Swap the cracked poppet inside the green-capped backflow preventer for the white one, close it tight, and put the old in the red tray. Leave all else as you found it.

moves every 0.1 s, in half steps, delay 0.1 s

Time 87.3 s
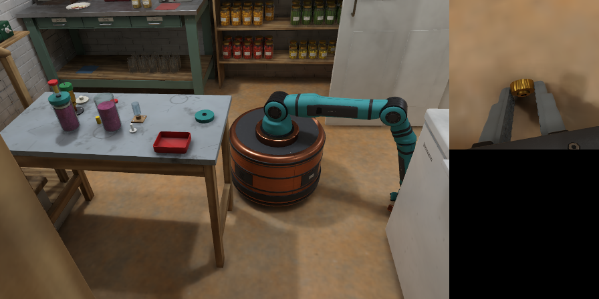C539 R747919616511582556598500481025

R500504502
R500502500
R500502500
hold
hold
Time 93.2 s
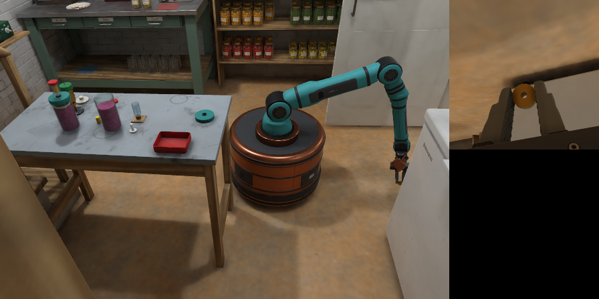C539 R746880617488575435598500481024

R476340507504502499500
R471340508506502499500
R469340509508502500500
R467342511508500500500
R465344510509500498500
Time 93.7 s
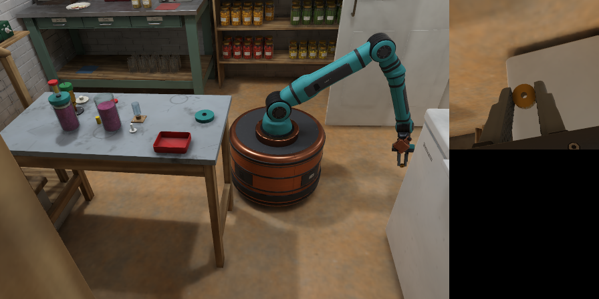C539 R740845618488578439598500481024

R461344509509500498500
R456346502511502498500
R452348493511506498500
R447352481513508499500
R441356470513510499500
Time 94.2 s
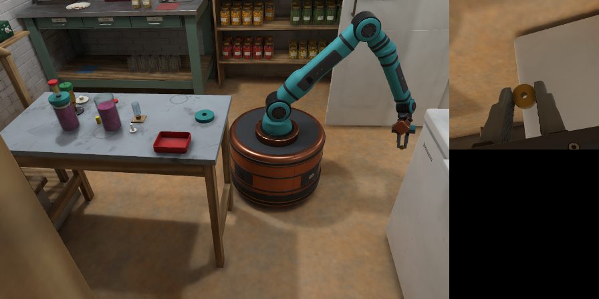C539 R731812619488583445598500479024

R436360458513512497500
R434364450513514497500
R427370442513518497500
R424374437513520497500
R421380434514520495500
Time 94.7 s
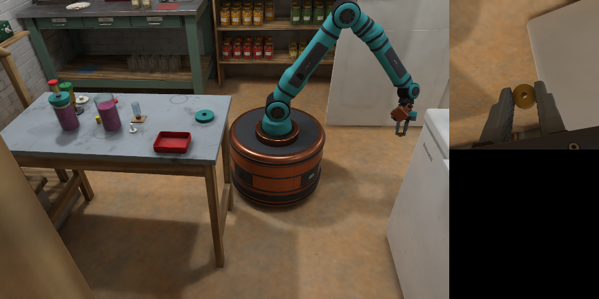C539 R717782608485589456595500469024

R417384431512522494500
R414388431512522494500
R412390428512524494500
R408392429514524495500
R406394429512526493500
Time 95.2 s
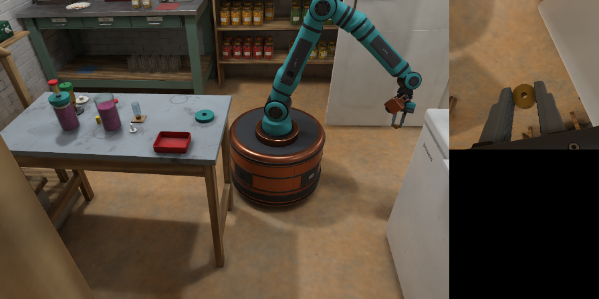C539 R698757592483593468589500454024

R401396430512526493500
R399400431512528493500
R394402434510528492500
R392404436510528492500
R387406439508530492500
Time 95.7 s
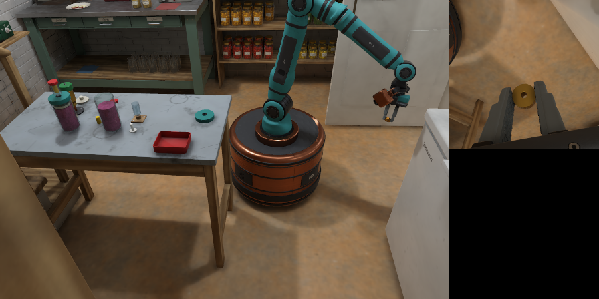C539 R676735576484597481577500436024

R386408443510530492500
R383408446508532492500
R380408449508532492500
R376410452506532491500
R375412456506532491500
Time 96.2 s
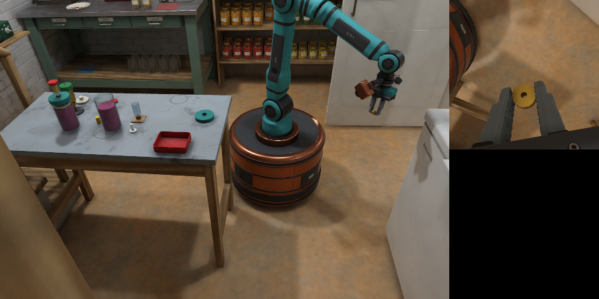C539 R651715563489599492560500420024

R372414460504534493500
R371414464504534493500
R368414469504536493500
R366416475503536495500
R365416481501536494500
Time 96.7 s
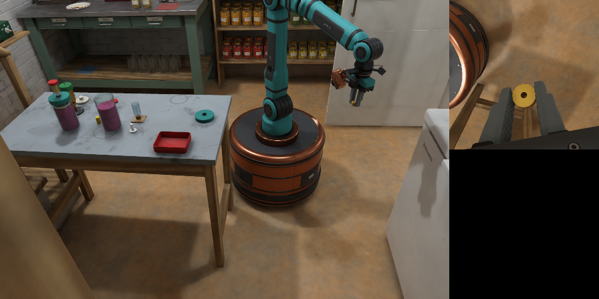C539 R622696555495600498538500407024

R364418485501538496500
R360418492501538496500
R361418496501540496500
R360420502500540498500
R358420508500540500500
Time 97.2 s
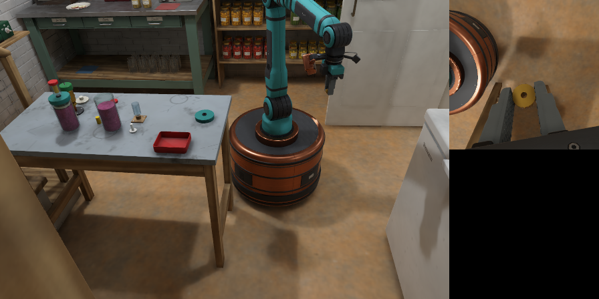C539 R592678552500600500509500400024

R359422514500540500500
R358422518500542502500
R359426523501544502500
R360430527501544502500
R368440529501542502500
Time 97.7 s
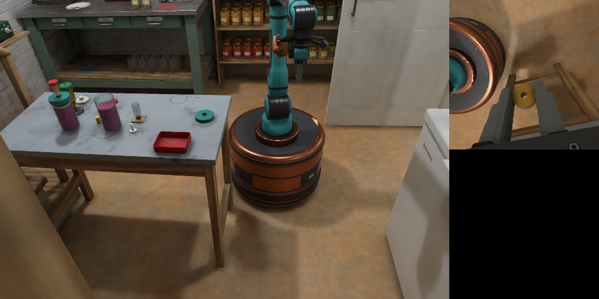C539 R561661555501600500478501402024

R383450528501538504500
R413468521501528504500
R443480514500518502500
R471492508500510502500
hold
